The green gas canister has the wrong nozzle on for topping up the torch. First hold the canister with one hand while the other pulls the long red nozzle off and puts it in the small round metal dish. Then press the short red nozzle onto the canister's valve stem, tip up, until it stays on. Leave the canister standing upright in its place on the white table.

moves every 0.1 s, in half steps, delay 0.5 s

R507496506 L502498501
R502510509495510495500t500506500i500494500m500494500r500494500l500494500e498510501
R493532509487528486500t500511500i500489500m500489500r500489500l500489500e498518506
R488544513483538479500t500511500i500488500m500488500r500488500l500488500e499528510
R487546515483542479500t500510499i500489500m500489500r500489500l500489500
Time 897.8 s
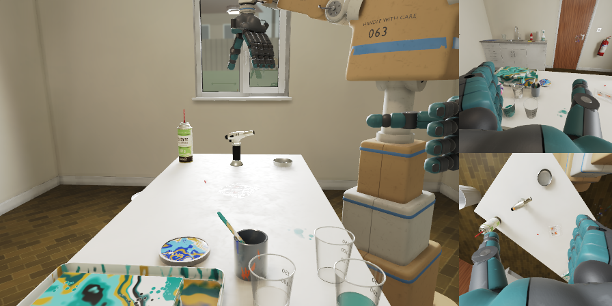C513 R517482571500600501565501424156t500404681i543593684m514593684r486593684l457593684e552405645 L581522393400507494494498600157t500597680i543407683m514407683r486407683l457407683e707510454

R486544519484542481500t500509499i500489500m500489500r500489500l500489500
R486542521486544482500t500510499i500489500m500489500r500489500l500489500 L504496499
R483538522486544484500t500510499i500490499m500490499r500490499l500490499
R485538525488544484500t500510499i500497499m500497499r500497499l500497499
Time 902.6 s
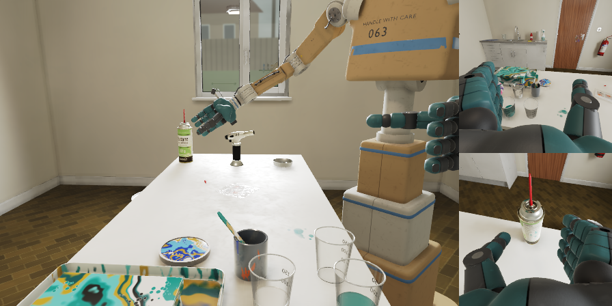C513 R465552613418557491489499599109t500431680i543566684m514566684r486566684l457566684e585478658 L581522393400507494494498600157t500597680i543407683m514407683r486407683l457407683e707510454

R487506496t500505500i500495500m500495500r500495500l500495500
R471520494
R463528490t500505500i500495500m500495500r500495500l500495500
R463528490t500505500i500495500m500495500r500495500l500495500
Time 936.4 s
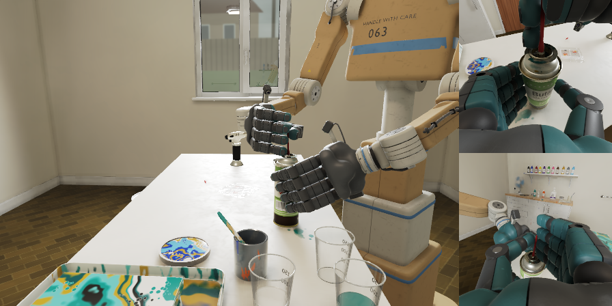C513 R535533447532504405406491468002t500485678i543513683m514513683r486513683l457513683e575510564 L540566442422547542548500588059t500552680i543468683m514467683r486468683l457468683e655507460

R502496509493500496500
R500498508491500495500
R500498506490500497500
hold
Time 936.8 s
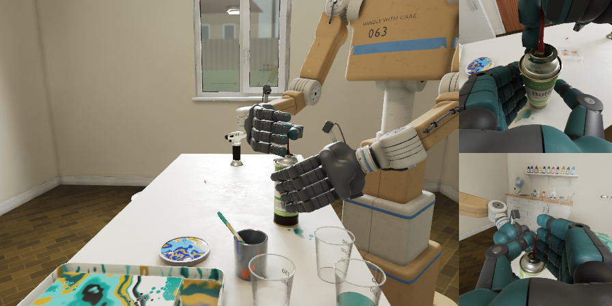C513 R535533447532504405406491468003t500485678i543513683m514513683r486513683l457513683e575510564 L540566442422547542548500588059t500552680i543468683m514467683r486468683l457468683e655507460

hold
hold
hold
hold
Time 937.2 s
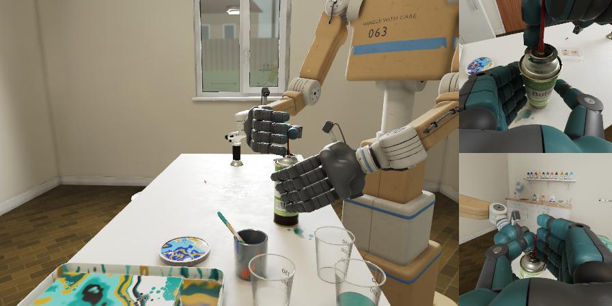C513 R535533448532498405406492468002t500485678i543514683m514514683r486514683l457514683e574510564 L540566442422547542548500588059t500552680i543468683m514467683r486468683l457468683e655507460

Rt500499503i500497501m500497501r500497501l500497501
hold
R504498501i500496501m500496501r500496501l500496501
Rt500503501i500495500m500501500r500495500l500495500
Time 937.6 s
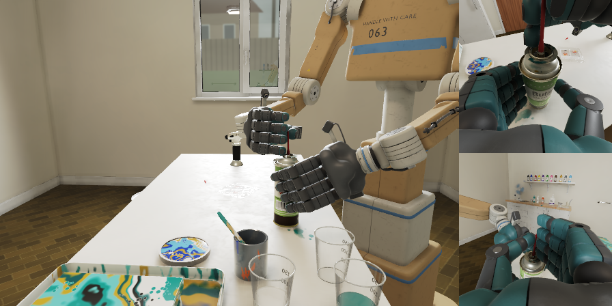C513 R535533448532497405406491468002t500486678i543514683m514514683r486514683l457514683e574510564 L540566442422547542548500588059t500552680i543468683m514467683r486468683l457468683e655507460

Rt500504501
Rt500504498i500497499m500497499r500497499l500497499
Rt500513493i500494497m500494497r500494497l500494497
Rt500522488i500490495m500489495r500489495l500489495
Rt500523487i500489495m500488495r500488495l500488495
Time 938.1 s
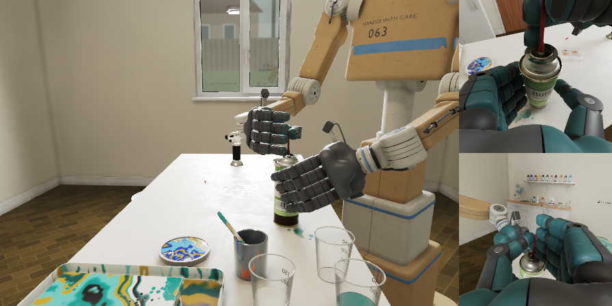C513 R535533448532497405405491469001t500484680i543511684m514511684r486511684l457511684e574510564 L540566442422547542548500588059t500552680i543468683m514468683r486468683l457468683e655507460

Ri500489495
Rt500521489
Rt500516492
hold
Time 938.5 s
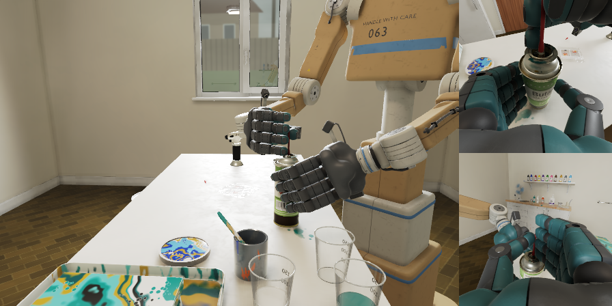C513 R535533448532497405406491468000t500486680i543510684m514510684r486510684l457510684e574510564 L540566442422547542548500588059t500552680i543468683m514467683r486468683l457468683e655507460

hold
hold
hold
Rt500513494i500493497m500493497r500493497l500493497
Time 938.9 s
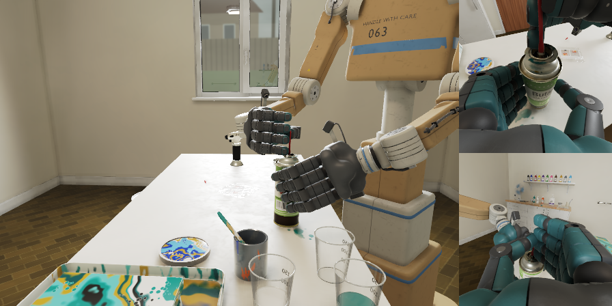C513 R535533448532496405406491469000t500493676i543507683m514507683r486507683l457507683e574510564 L540566442422547542548500588059t500552680i543468683m514468683r486468683l457468683e655507460

Rt500503499i500500499m500500499r500500499l500500499
Rt500491502i500508500m500508500r500508500l500508500
Rt500487504i500510501m500510501r500510501l500510501
Rl500510501
R502496501t500490503l500508501
hold
Rl500504500
Rl500501500
Rt500499500
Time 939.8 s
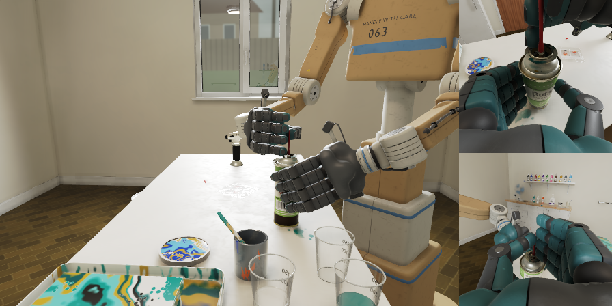C513 R535533448532497405406491468001t500487678i543514683m514514683r486514683l457514683e574510564 L540566442422547542548500588059t500552680i543468683m514467683r486468683l457468683e655507460

Rl500499500
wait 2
R505496497
R505496495
R506496493
R504496493
hold
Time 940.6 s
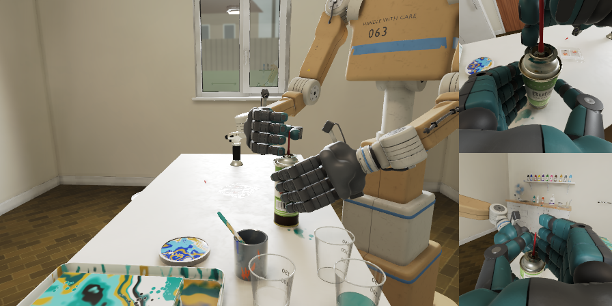C513 R535533448532497405406491468012t500480680i543517684m514517684r486517684l457517684e574510564 L540566442422547542548500588059t500552680i543468683m514467683r486468683l457468683e655507460

hold
hold
Rt500504500i500496500m500496500r500496500l500496500
hold
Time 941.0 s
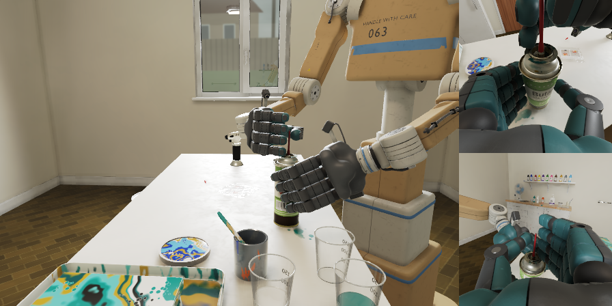C513 R536533447532497405406491468012t500480680i543517684m514517684r486517684l457517684e574509563 L540566442422547542548500588059t500552680i543468683m514467683r486468683l457468683e655507460

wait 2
Ri500499500m500499500r500499500l500499500
R504498501i500499500m500499500r500499500l500499500
Ri500498500m500498500r500498500l500498500
hold
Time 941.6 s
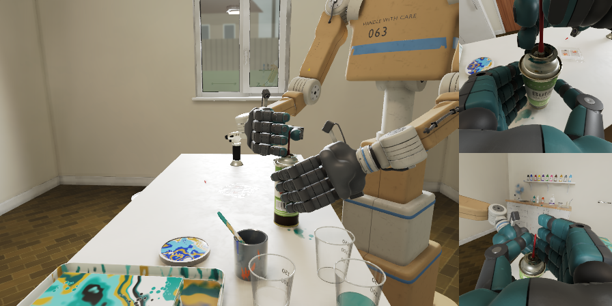C513 R535533446532497405406491468008t500481680i543515684m514515684r486515684l457515684e574509562 L540566442422547542548500588059t500552680i543468683m514467683r486468683l457468683e655507460

Ri500499499m500499499r500499499l500499499
hold
Ri500501499m500501499r500501499l500501499
hold
Rt500504499i500499500m500499500r500499500l500499500
Ri500497501m500497501r500497501l500497501
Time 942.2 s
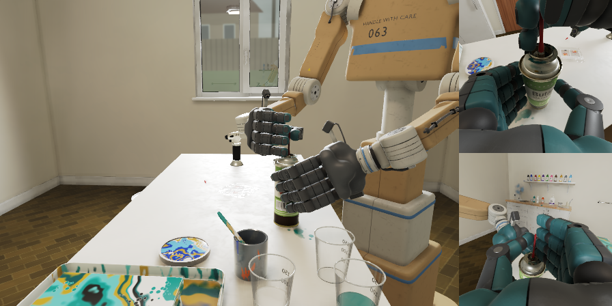C513 R536533446532497405406491468003t500483680i543512684m514512684r486512684l457513684e574509562 L540566442422547542548500588059t500552680i543468683m514467683r486468683l457468683e655507460

Ri500495501m500495501r500495501l500495501
Rt500506499i500494501m500494501r500494501l500494501
Rt500508499i500494500m500494500r500494500l500494500
Rt500510498i500495499m500495499r500495499l500495499
Rt500512496i500497497m500497497r500497497l500497497
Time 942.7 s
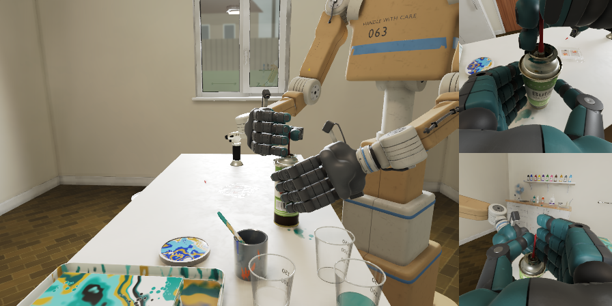C513 R536533446532497405406491468003t500484680i543513683m514513683r486513683l457513683e574509562 L540566442422547542548500588059t500552680i543468683m514467683r486468683l457468683e655507460

Rt500513495i500502498m500502498r500502498l500502498
Rt500514493i500507499m500507499r500507499l500507499
Rt500514492i500507499m500507499r500507499l500507499
Rt500498499i500497499m500497499r500497499l500497499
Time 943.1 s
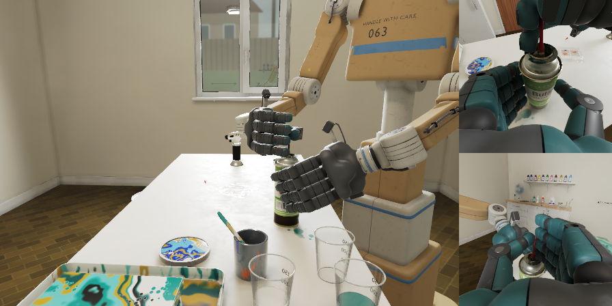C513 R536533446532497405406491469000t500485681i543510685m514510685r486510685l457510685e574509562 L540566442422547542548500588059t500552680i543468683m514467683r486468683l457468683e655507460

Rt500493502i500491499m500491499r500491499l500491499
R499496502t500488504i500492500m500492500r500492500l500492500
Rt500493502i500496500m500496500r500496500l500496500
Rt500502499i500502500m500502500r500502500l500502500
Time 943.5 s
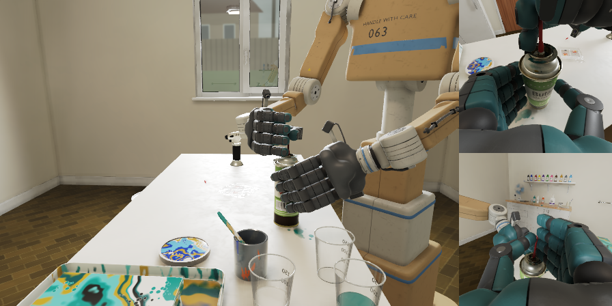C513 R536533446532497405406491468000t500490679i543515684m514515684r486515684l457515684e574509562 L540566441422547542548500588059t500552680i543468683m514467683r486468683l457468683e655507460

Rt500506498i500505500m500506500r500505500l500505500
Rt500505498i500506500m500506500r500506500l500506500
Rl500505500
Ri500502500m500502500r500502500
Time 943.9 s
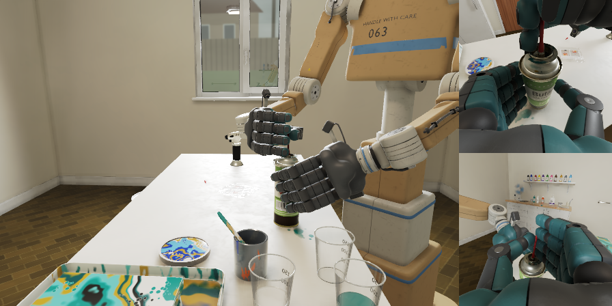C513 R536533446532497405406491468000t500484680i543510684m514510684r486510684l457510684e574509562 L540566442422547542548500588059t500552680i543467683m514467683r486467683l457468683e655507460

R501494502
R501494504t500502499l500502500
R502494507
Rl500501500
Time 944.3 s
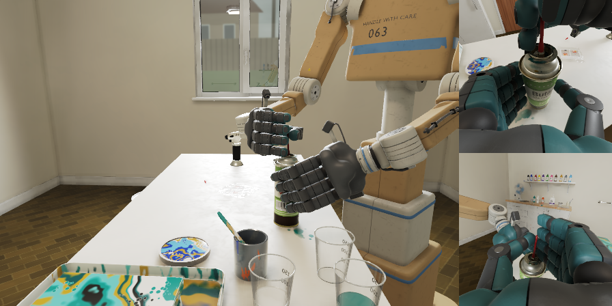C513 R536533446532497405406491468002t500487679i543515684m514515684r486515684l457515684e574509562 L540566442422547542548500588059t500552680i543467683m514467683r486467683l457467683e655507460

Rt500502499
Rt500502499l500499500
Rt500502498
hold
Rt500502498
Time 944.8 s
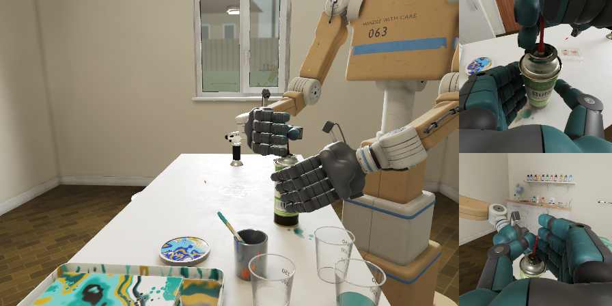C513 R536533447532497405405491468004t500487679i543516684m514516684r486516684l457516684e574510563 L540566442422547542548500588059t500552680i543467683m514467683r486467683l457468683e655507460

Rt500500499i500501500m500502500r500501500l500501500
Rt500499499i500502500r500502500l500502500
hold
Rt500498500
